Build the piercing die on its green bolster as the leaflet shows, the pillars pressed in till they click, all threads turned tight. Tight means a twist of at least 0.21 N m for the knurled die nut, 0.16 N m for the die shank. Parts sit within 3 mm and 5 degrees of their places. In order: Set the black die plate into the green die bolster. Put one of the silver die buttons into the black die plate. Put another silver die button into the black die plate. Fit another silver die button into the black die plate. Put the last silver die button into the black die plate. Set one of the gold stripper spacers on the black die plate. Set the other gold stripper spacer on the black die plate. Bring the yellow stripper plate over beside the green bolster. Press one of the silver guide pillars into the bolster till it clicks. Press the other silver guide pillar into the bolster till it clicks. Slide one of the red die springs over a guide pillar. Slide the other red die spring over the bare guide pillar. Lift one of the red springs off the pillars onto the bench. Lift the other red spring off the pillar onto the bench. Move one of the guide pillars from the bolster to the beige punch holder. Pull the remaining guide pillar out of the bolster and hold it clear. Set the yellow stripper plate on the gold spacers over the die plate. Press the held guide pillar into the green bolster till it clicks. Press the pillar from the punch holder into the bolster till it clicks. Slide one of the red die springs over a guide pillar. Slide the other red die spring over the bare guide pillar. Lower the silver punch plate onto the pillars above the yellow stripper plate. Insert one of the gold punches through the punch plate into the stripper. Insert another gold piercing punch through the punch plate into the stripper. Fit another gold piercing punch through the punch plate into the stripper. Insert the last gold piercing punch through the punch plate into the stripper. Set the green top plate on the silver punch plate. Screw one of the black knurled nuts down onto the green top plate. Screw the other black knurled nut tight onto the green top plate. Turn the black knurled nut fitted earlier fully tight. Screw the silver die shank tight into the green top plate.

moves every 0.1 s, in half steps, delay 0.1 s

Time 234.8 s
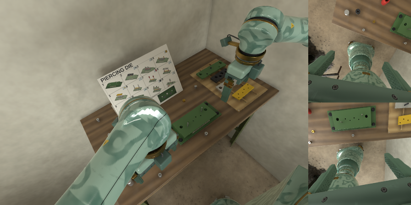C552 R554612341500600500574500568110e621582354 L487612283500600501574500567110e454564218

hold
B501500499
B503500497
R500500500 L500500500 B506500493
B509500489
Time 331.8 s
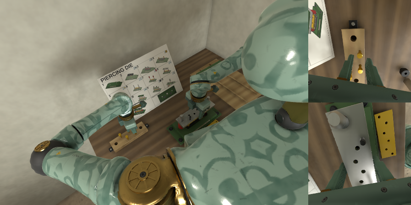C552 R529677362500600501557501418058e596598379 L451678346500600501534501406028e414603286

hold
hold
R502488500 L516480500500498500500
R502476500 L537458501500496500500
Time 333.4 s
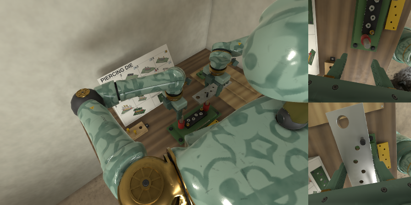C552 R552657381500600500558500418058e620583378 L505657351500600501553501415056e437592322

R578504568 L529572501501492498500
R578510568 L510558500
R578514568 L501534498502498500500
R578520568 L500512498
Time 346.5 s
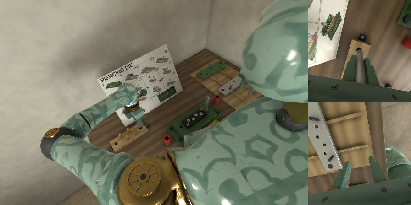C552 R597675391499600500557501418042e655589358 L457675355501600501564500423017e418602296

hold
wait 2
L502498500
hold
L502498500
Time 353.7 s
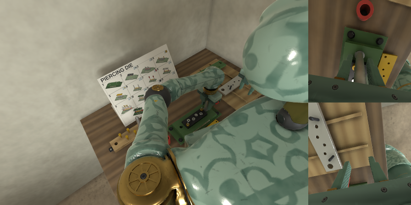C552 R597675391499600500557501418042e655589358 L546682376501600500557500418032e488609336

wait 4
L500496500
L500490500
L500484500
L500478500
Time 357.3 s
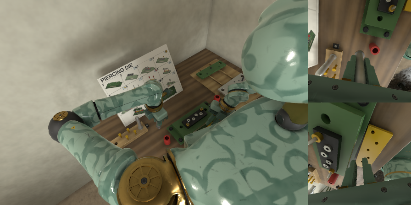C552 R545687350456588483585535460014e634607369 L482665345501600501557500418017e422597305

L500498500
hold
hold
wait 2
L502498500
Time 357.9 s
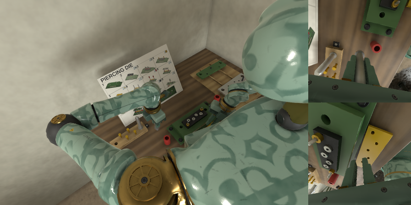C552 R545687350456588484585535460014e634607369 L481666344500600500557500418017e422598304

hold
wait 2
R500516498
R500532498
R500532498498498500500
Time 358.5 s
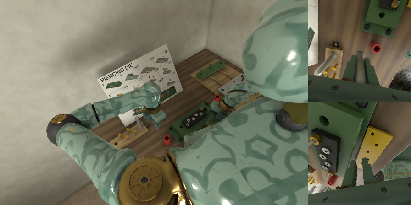C552 R545689350456588484585534460014e633608369 L481666344500600500557500418017e422598304

R502524500
R502514500
R501504498
R504504493
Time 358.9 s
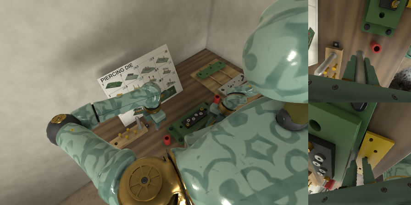C552 R545693350456588482585535460014e632610369 L481666344500600500557500418017e422598304

R509504487
R512504483 L502496500
R512504483
R510504483
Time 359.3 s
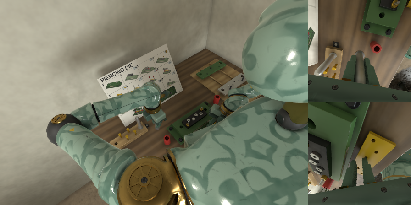C552 R546693348456588483585535460014e634611368 L481666344500600500557500418017e422598304

R511504485500500500500
hold
R504502493
R503494495
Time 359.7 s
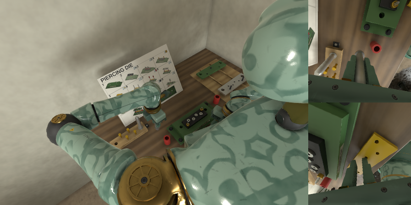C552 R548693346456588483585535460013e635611367 L481666344500600500557500418017e422598304

R503486495500502498500
R501484498502512491500
R501490498504524485500
R501494498504530483500
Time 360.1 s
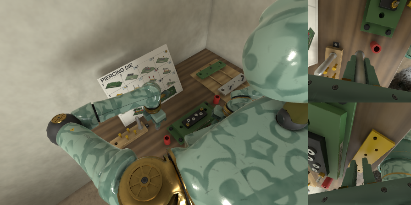C552 R548691345459590486584532455014e636611367 L481666344500600500557500418017e422598304

R502496500504532483540
R501496498504532483540
R501496498502530483537
R501496498502528481500
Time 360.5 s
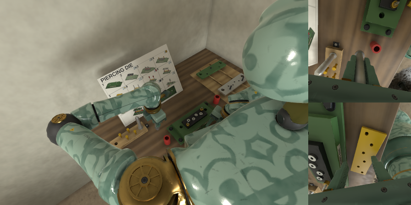C552 R549690345469595497575523437054e632614368 L481666344500600500557500418017e422598304

R503496497500528482500
R503496497500528482500
R503496497500528482500
R501496498497528480500
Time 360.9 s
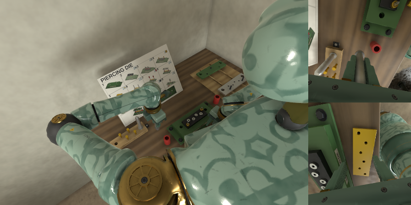C552 R549689345482598502562513423060e625615370 L481666344500600500557500418017e422598304

R501498498495528481500
R503498497495528481500
R503496497496526483500
R502496500498516490500
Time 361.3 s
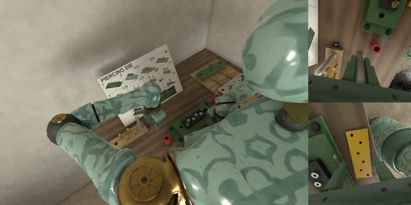C552 R550689344495600501548504412060e617616372 L481666344500600500557500418017e422598304

hold
hold
R501522496
R501544494500500498500
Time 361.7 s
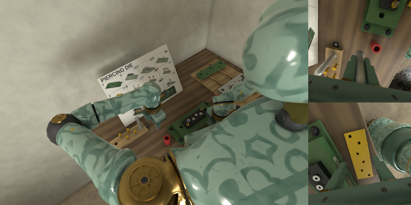C552 R550689345499600500541501409060e615617372 L481666344500600500557500418017e422598304

R501542496
R500526498
R500514498
R500504500500500502460
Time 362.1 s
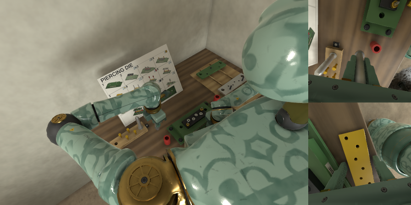C552 R550697344500600500541500409060e614621370 L481666344500600500557500418017e422598304

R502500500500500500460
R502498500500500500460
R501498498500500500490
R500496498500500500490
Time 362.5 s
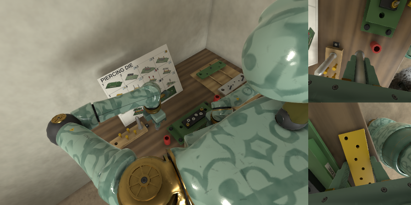C552 R550697344500600500541500409048e614621370 L481666344500600500557500418017e422598304

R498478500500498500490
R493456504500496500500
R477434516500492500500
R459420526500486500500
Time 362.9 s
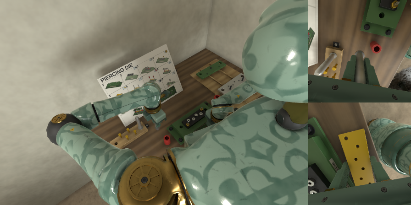C552 R549693344500600500542500409048e614619371 L481666344500600500557500418017e422598304

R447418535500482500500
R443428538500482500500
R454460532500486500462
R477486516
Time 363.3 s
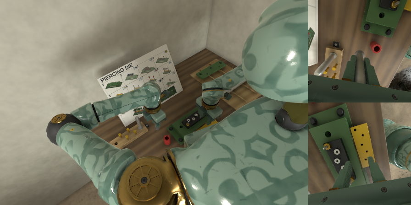C552 R538675352500600500554500416038e606608377 L481666344500600500557500418017e422598304

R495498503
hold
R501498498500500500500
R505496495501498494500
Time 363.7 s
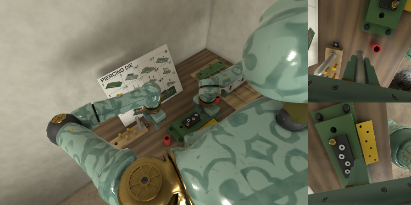C552 R536675353500600500555500417000e603606377 L481666344500600500557500418017e422598304

R512494489501494485500
R521502483499490478500
R527514475500488473500
R527526475501486471500
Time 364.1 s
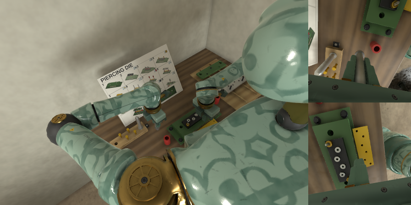C552 R539675351512599500559493420000e599604378 L481666344500600500557500418017e422598304

R527532475503484468500
R524534480503484468500
R521534483503482470514
R515532486502484475500
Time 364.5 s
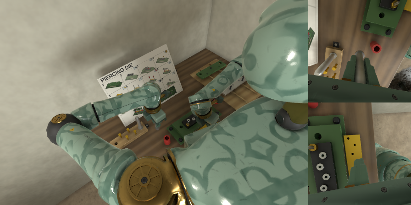C552 R545682346534594504565480427003e587605377 L481666344500600500557500418017e422598304

R508526492502488481500
R505516495502494489500
R501506498
hold
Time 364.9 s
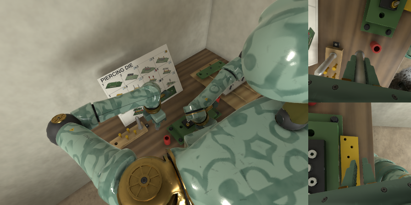C552 R546687344544589508568473432014e578607374 L481666344500600500557500418017e422598304

hold
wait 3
R501500498
hold
hold
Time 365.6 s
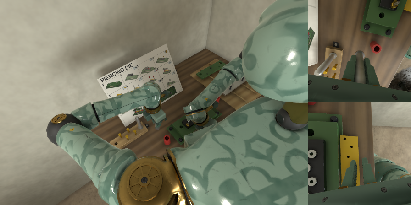C552 R546687344544589508568473432014e578607374 L481666344500600500557500418017e422598304

R500512500
R500524500500498500500
R502526500
R502522500
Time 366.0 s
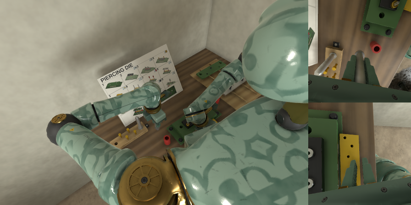C552 R546690344544589508568473432014e577609373 L481666344500600500557500418017e422598304

R500514500
R500504500
R498506492
R497508486
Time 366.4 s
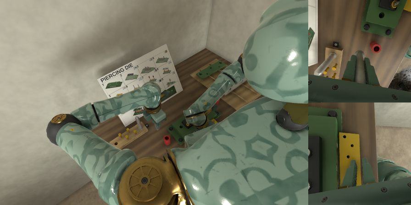C552 R546692344545589509568473432014e577610372 L481666344500600501557500418017e422598304

R497508478
R497510478
R498510474
R497510472
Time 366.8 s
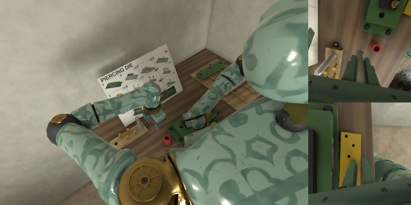C552 R545692341544589509568473432014e575611371 L481666344500600501557500418017e422598304

R497510470
R497504470e491518488
R498504474
R497504480
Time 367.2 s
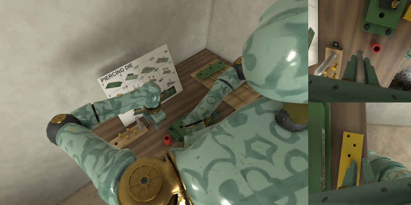C552 R544693335544589509568473432014e572614369 L481666344500600500557500418017e422598304

R499502488
R501500496
R502490500
R502482500499502502500
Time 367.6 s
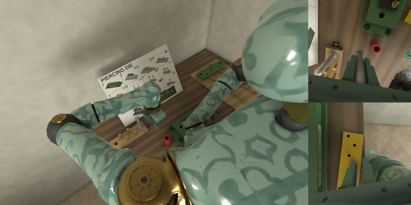C552 R544693332544589509568473432014e571615368 L481666344500600500557500418017e422598304

R499482504499504513500
R494490508497508523540
R493496512495510530540
R495498512495508532528
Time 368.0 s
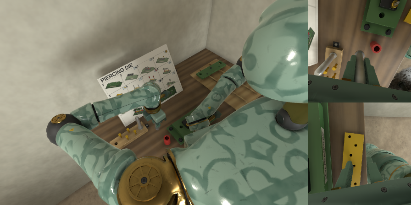C552 R543690333534594506568480430047e576613371 L481666344500600501557500418017e422598304

R494496510495506532500
R492496510495506532500
R493496512497506532500
R494496510497504530500
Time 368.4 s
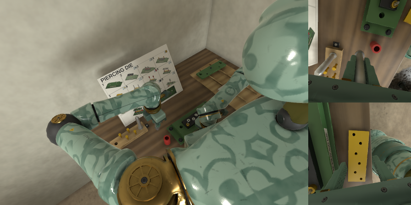C552 R541689336511599501568494427060e591614374 L481666344500600500557500418017e422598304

R497498505498502517500
hold
hold
R501510498500514500500
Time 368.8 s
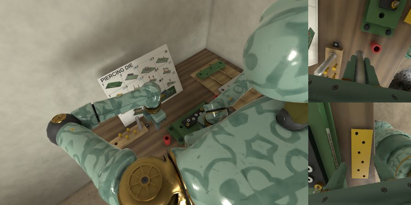C552 R541689337500600500567500426060e600615374 L481666344500600500557500418017e422598304

R503520497500530500500
R505522497500536500500
R503522497500534502500
R503520497500520502500e505512495
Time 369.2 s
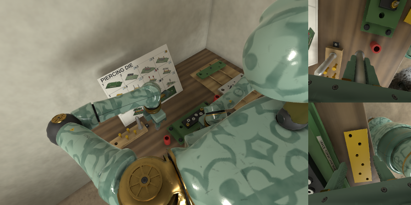C552 R541693337500600500550500414060e601619372 L481666344500600500557500418017e422598304

R502518500e496502501
R500514500e494500499
R500510500
hold
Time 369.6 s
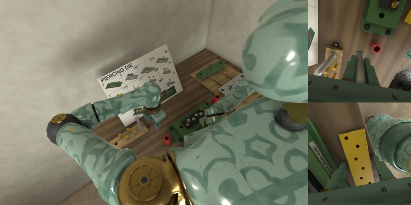C552 R541697337499600500545501411060e602621372 L481666344500600500557500418017e422598304

hold
R502502500500500500460
R501502498500500500460
R500502500500500500460
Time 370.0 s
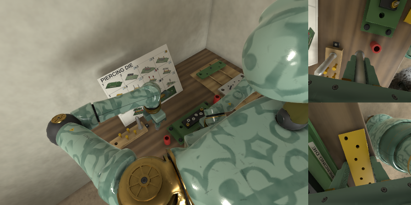C552 R541697337499600500545500411048e602621371 L481666344500600500557500418017e422598304

R500502500500500500490
R500502500500500500490
R500498500500500500490
R500494500
R500486500
R501480498
R501486498
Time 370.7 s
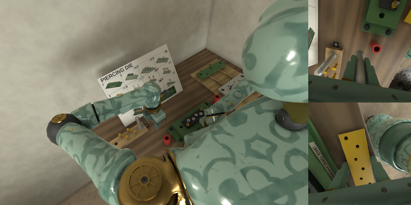C552 R541696337499600500545500411048e602620372 L481666344500600500557500418017e422598304

R500490498
R500494500
hold
R500494498
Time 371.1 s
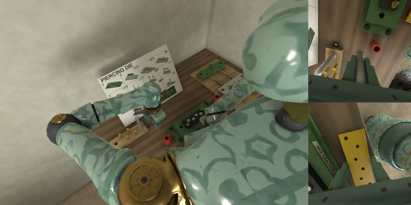C552 R541694337499600500545500411048e602619372 L481666344500600500557500418017e422598304

R500480498
R499460502
R493442520500494500500
R485434539500490500500
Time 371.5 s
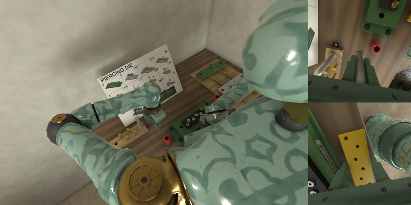C552 R541690337499600500545500411048e602617373 L481666344500600500557500418017e422598304

R475438559500486500500
R471448569501486498500
R474460562502488500500
R478472546500490500500
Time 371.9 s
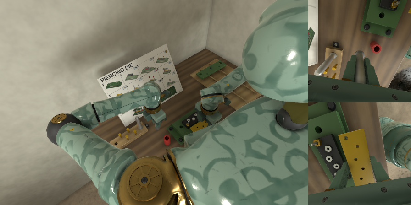C552 R537678348500600500553500415048e601606377 L481666344500600500557500418017e422598304

R490484525
R498492509
hold
hold
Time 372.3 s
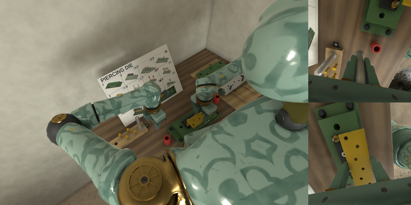C552 R534674355500600500557500418048e600603378 L481666344500600500557500418017e422598304

R481516525
R464530548500500502500
R472526538
R489514513
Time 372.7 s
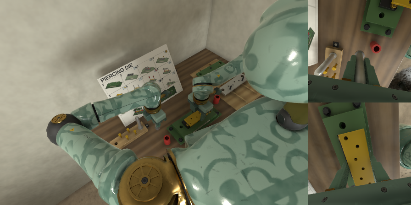C552 R530678360500600500557500418048e598604378 L481666344500600500557500418017e422598304

R500508498
R501506498
R500504500
hold
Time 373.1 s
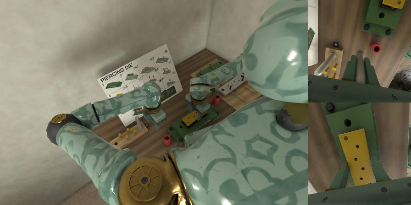C552 R529681362499600500557501418048e597606377 L481666344500600500557500418017e422598304

hold
R501496498
R501498498
R501504498
